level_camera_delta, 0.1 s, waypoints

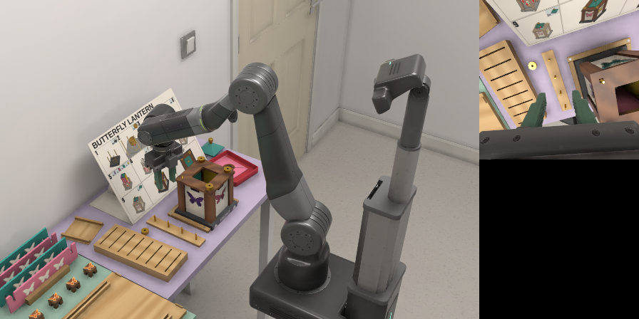R -218 1194 1520, 0 100 1, 70 0 71, 40. Base. Camera 1378, 0 59 81, 100 -1 0

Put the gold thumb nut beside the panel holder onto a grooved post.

R473530487500446500500 B501501500
